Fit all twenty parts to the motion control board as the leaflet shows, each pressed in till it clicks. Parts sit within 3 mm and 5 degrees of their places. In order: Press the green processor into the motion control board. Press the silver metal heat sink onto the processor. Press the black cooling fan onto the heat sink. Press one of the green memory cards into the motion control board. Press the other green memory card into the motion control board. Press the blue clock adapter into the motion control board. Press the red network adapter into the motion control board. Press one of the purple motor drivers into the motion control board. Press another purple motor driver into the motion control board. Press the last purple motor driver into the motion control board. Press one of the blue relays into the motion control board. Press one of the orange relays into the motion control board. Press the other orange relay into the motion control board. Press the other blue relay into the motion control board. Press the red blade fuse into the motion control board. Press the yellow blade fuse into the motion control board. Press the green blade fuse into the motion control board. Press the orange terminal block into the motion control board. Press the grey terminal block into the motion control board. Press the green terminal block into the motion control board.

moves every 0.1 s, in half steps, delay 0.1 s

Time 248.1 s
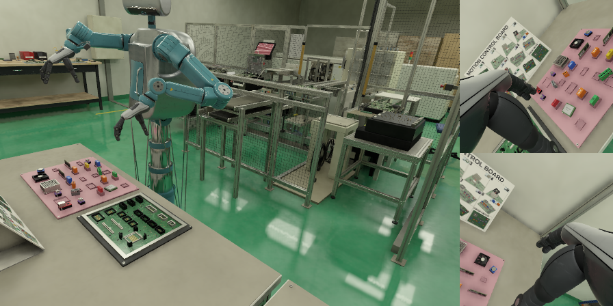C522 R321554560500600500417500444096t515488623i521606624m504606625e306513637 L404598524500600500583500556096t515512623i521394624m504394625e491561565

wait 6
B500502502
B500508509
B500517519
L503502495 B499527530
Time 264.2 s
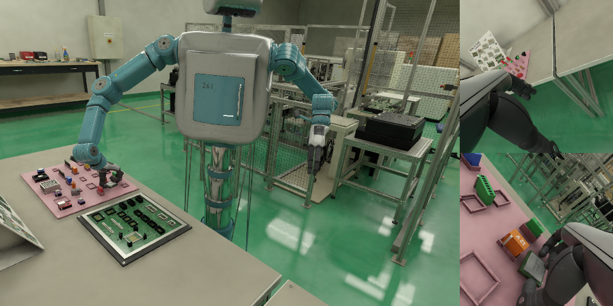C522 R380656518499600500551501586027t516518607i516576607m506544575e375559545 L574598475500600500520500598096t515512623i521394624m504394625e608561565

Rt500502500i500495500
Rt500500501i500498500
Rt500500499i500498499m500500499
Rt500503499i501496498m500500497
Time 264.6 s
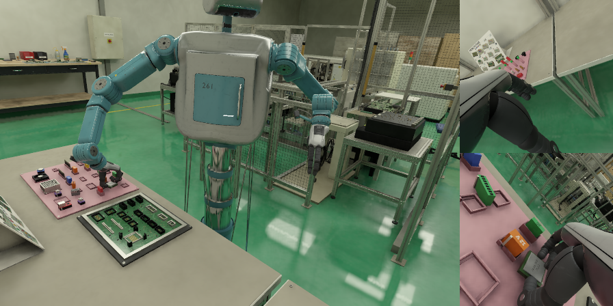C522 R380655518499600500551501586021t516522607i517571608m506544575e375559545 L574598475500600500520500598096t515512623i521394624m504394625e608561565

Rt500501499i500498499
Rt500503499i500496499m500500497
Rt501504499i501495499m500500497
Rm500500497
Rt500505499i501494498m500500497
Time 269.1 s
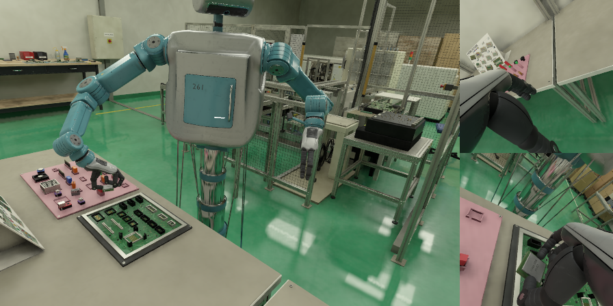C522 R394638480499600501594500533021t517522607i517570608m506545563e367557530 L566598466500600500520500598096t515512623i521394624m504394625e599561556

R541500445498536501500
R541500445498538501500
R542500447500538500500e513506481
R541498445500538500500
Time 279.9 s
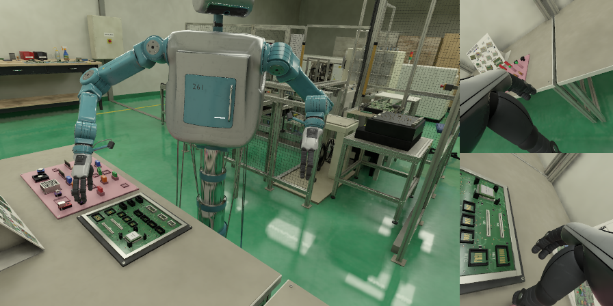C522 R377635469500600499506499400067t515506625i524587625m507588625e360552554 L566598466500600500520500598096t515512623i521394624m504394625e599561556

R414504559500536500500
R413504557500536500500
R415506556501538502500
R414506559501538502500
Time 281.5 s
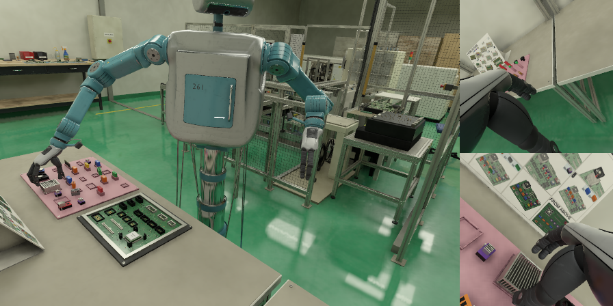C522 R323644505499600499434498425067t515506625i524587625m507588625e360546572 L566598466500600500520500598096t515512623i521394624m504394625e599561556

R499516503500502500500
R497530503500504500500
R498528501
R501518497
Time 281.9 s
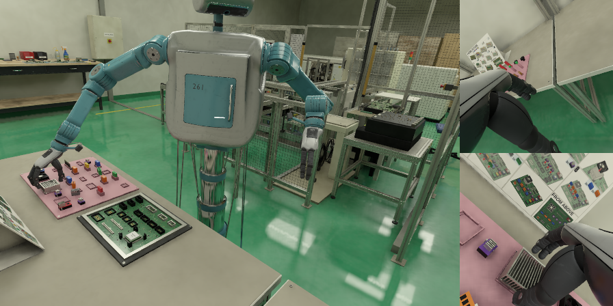C522 R323647505499600499432499426067t515506625i524587625m507588625e361549572 L566598466500600500520500598096t515512623i521394624m504394625e599561556

R502510499
R500504500
hold
Rt500501500i500497500m500497500
Rt500504500i500495500m500495500
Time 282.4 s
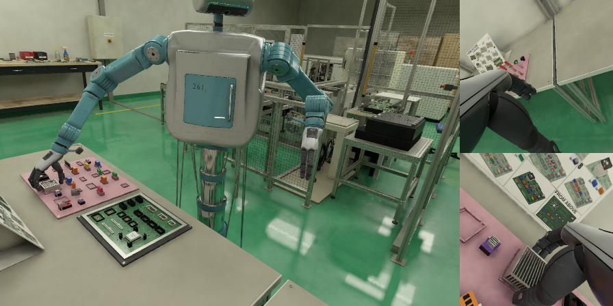C522 R323649505499600499432498426067t515506625i524587625m507588625e362552571 L566598466500600500520500598096t515512623i521394624m504394625e599561556

Ri500495500m500495500
Rt500504500i500495500m500495500
Rt500504500i500495500m500495500
Ri500495500m500495500
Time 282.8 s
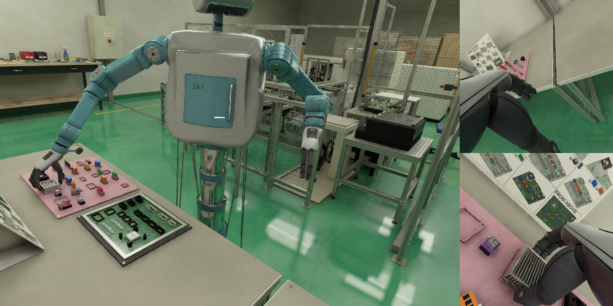C522 R323649505499600499432498426058t515510625i524582625m506582625e362552571 L566598466500600500520500598096t515512623i521394624m504394625e599561556

Rt500499500i500499500m500495500
Rt500506499i500497499m500497499
Rt501521497i499490499m500491498
Rt502535492i499484497m499485495
Rt503536491i498482497m499483495
Rt503537490i498480496m499481495
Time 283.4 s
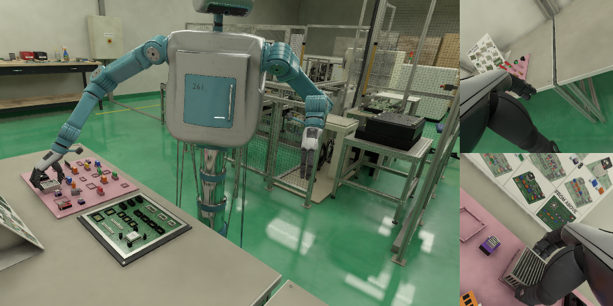C522 R323650505499600499432498426051t515513624i524579625m507579625e362552571 L566598466500600500520500598096t515512623i521394624m504394625e599561556

hold
hold
Rt503537490
R500498500
R500492500
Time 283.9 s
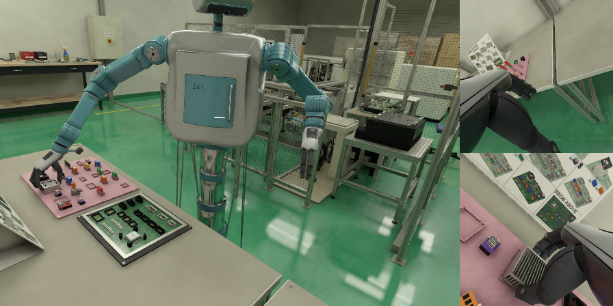C522 R323650505499600499432498426050t515514624i523578625m506579625e362552571 L566598466500600500520500598096t515512623i521394624m504394625e599561556

R502484499
R508472493
R522464485
R547464469
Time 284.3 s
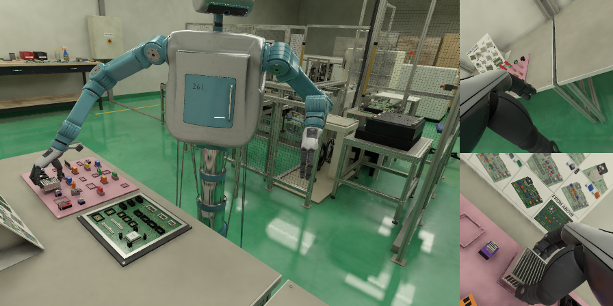C522 R324645504499600499432498427050t515514624i523578625m506578625e361549572 L566598466500600500520500598096t515512623i521394624m504394625e599561556

R570472455
R581484445
R586492441e517540486
R588498441e521546481
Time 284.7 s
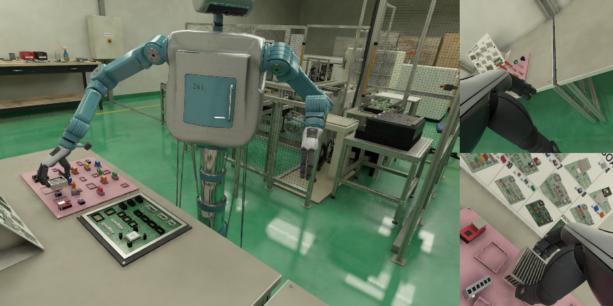C522 R339640494499600499432498427050t515514624i523578625m506578625e362550573 L566598466500600500520500598096t515512623i521394624m504394625e599561556

R589500443e526552477
R589500443e531556471
R589500443
R586500441
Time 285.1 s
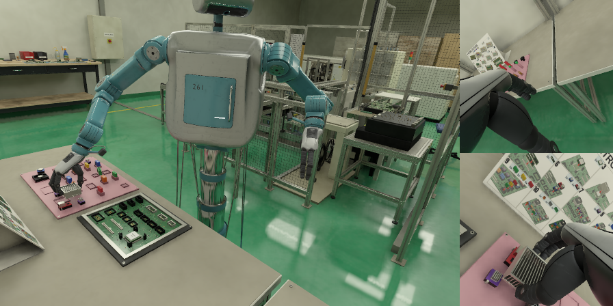C522 R358640482499600499432498427050t515514624i523578625m506578625e367561568 L566598466500600500520500598096t515512623i521394624m504394625e599561556

R588500441
R589500443
R589498443
R589500443e550540445
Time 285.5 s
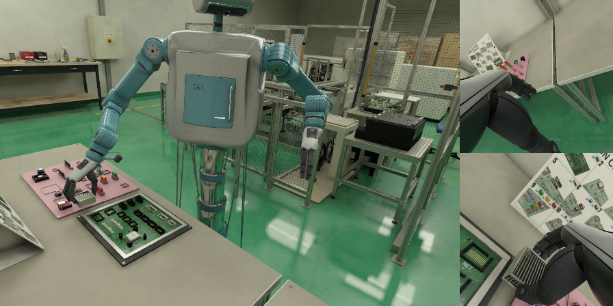C522 R377640470499600499432499427050t515514624i523578625m506578625e377573559 L566598466500600500520500598096t515512623i521394624m504394625e599561556

R586500441e550534440
R586500441
R589500443
R589498443
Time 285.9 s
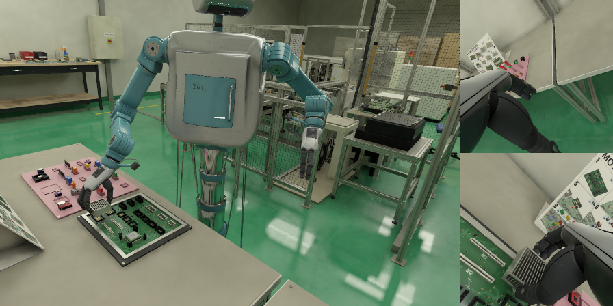C522 R396640457499600499432499427050t515514624i523578625m506578625e389581547 L566598466500600500520500598096t515512623i521394624m504394625e599561556

R587498443
R587500443
R587502443e563502434
R580504448
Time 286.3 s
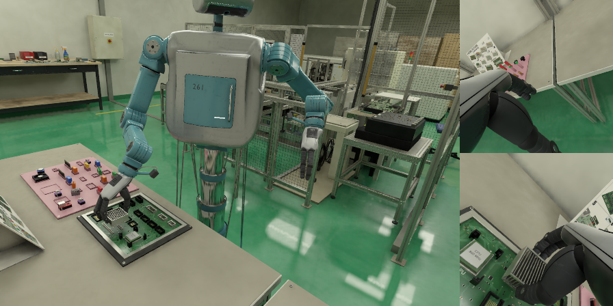C522 R412640446499600499432499427050t515514624i523578625m506578625e403585533 L566598466500600500520500598096t515512623i521394624m504394625e599561556

R568506456
R549512468
R531514480t502537490
R514508491
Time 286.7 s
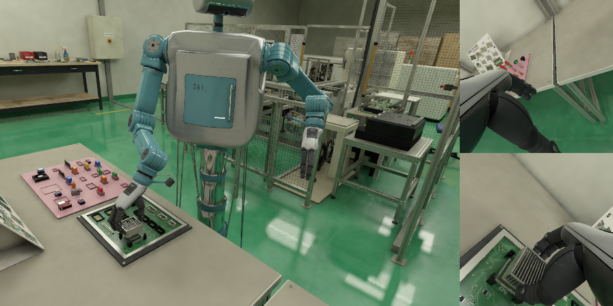C522 R427642436499600499432499427050t515514624i523578625m506578625e415584522 L566598466500600500520500598096t515512623i521394624m504394625e599561556

hold
R500500500
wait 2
R498502501
R498504501
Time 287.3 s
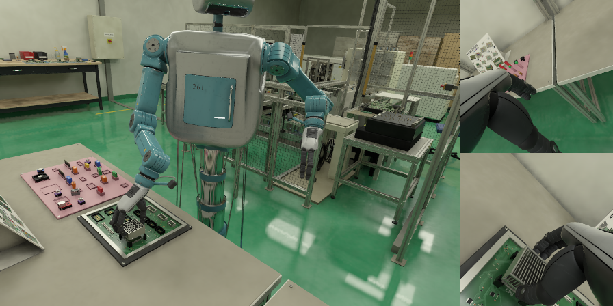C522 R429643435499600499432498426050t515514624i523578625m506578625e417584521 L566598466500600500520500598096t515512623i521394624m504394625e599561556

R498508501
R500510500
R500510500
R500512500
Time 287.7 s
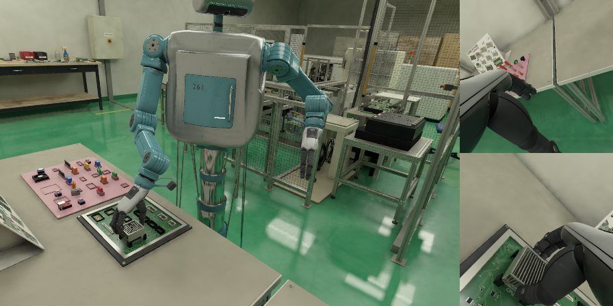C522 R428645435499600499432498426050t515514624i523578625m506578625e417584521 L566598466500600500520500598096t515512623i521394624m504394625e599561556

R501514502
R499520504
R499528504
R499536504
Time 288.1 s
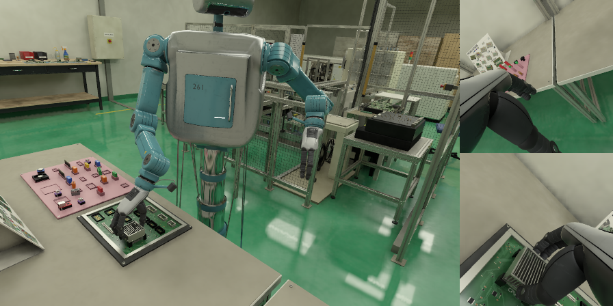C522 R428646435499600498432498426050t514514624i523578625m506578625e417584521 L566598467500600500520500598096t515512623i521394624m504394625e599561556

R498536507
R498532507
R498520507
R499508504
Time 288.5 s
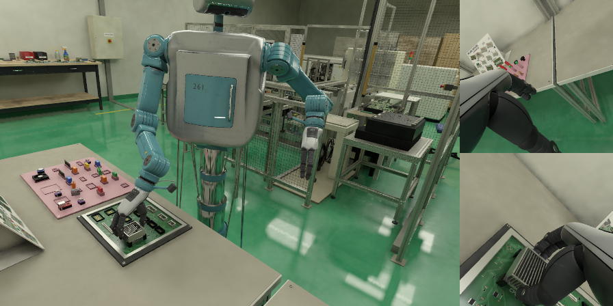C522 R428647435499600498432497427050t514513624i523577625m506577624e418584520 L566598467500600500520500598096t515512623i521394624m504394625e599561556

R499500503
R499492503
R501492502
hold
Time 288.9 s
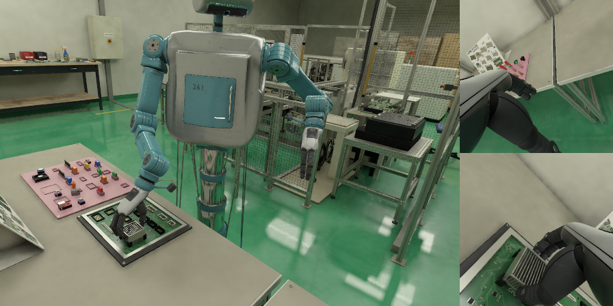C522 R428646435499600499432498427050t514513624i523577625m506578625e417584521 L566598466500600500520500598096t515512623i521394624m504394625e599561556

hold
hold
R500502500
R500504500t503529494i499486498m500486497
R500504500t501510499i500495499m500495499
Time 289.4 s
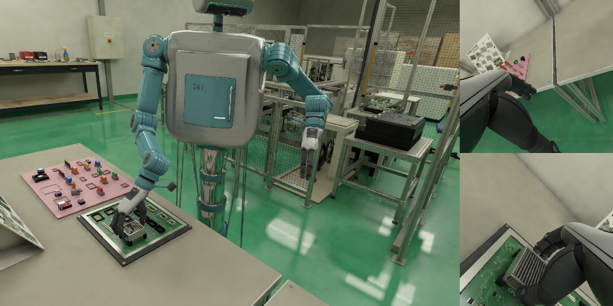C522 R428646435499600499432498426050t514513624i523577625m506578625e417584521 L566598466500600500520500598096t515512623i521394624m504394625e599561556

Rt500499500i500501500m500501500
Rt500499500i500501500
Rt500499500i500502500m500502500
Rt500499500i500502500m500502500
Rt500495500i500506500m500506500
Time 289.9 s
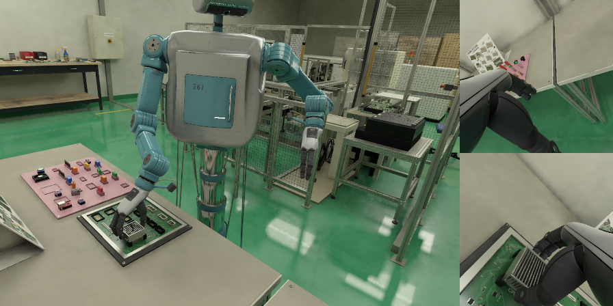C522 R428646435499600499432498426055t514510624i523580625m506580625e417584521 L566598466500600500520500598096t515512623i521394624m504394625e599561556

Ri500506500m500506500
Rt501498500i500503500m500503500
Rt501501500
R498496501
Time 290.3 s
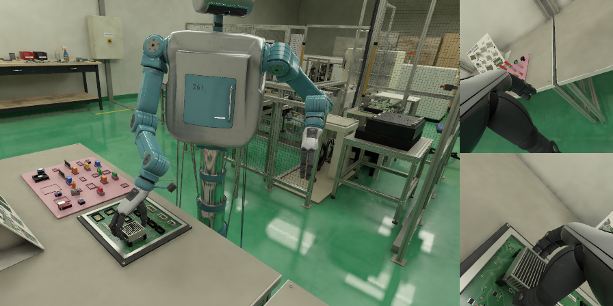C522 R428646435499600499432498426064t515506624i523585625m506585625e417584521 L566598466500600500520500598096t515512623i521394624m504394625e599561556

R493480504500502500500
R481462512500506500500e476500512
R455462531500516500500t500502500e462504527
R428472550500524500500
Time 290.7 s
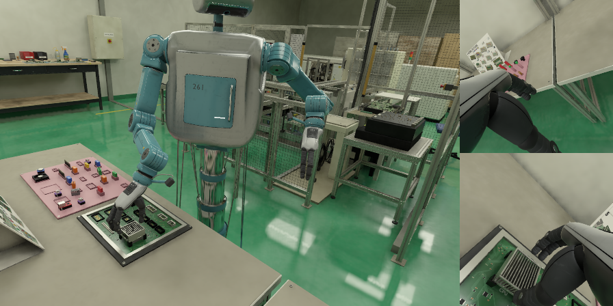C522 R425641437499600499430498429063t515507624i523585625m506585625e415584522 L566598466500600500520500598096t515512623i521394624m504394625e599561556

R412486561502530499500t500501500
R407496565502532499500
R407502565500534500500
R407502565501534502500
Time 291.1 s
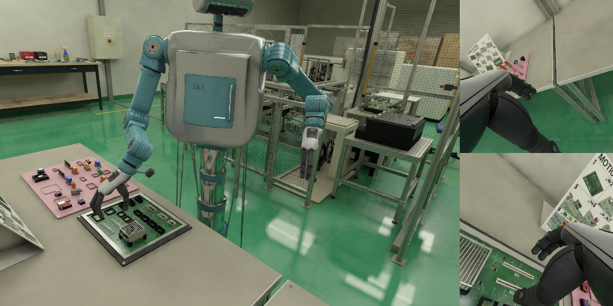C522 R407638450499600499416499446062t515509624i523585625m506585625e406586533 L566598466500600500520500598096t515512623i521394624m504394625e599561556

R407500565501532502500e463496547
R408500567500532500500e460494546
R407500565500534500500e466492544
R409500564502534499500e471492543
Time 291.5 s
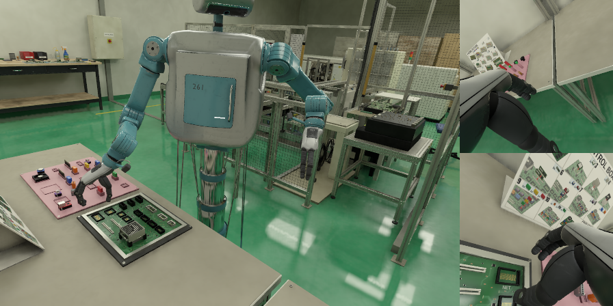C522 R389638463499600499406499465062t515509624i523585625m506585625e398586544 L566598466500600500520500598096t515512623i521394624m504394625e599561556

R407500565503532501500e471490541
R408502567501532502500e473488540
R407500565501532502500e474486538
R407500565500532500500e475484533
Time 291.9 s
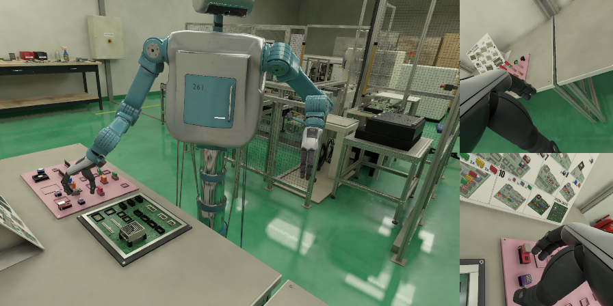C522 R367638479499600500400499492062t515509624i523585625m506585625e392584553 L566598466500600500520500598096t515512623i521394624m504394625e599561556

R407500565500534500500e477486528
R407500565501534502500e478486524
R408500567503532501500e477484520
R407500565502532499500e478484515
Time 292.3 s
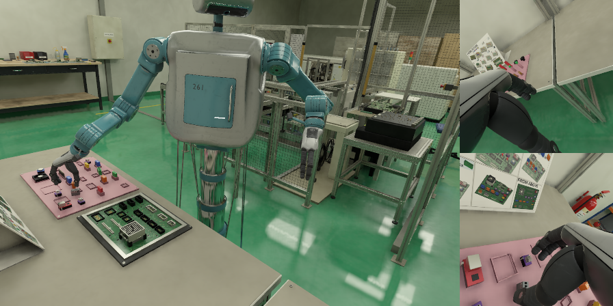C522 R347638493499600500401499516062t515509624i523585625m506585625e387580560 L566598466500600500520500598096t515512623i521394624m504394625e599561556

R407500565500532500500e478484511
R409500564501532502500e479484507
R407500565501534502500e479482498
R407500565500534500500
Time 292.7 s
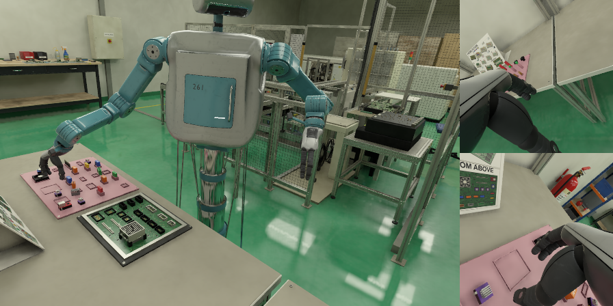C522 R327638507499600501408499540062t515509624i523585625m506585625e382577562 L566598466500600500520500598096t515512623i521394624m504394625e599561556

R407500565500532500500
R411504564501530502500
R421516554501528502500
R438530543501522502500
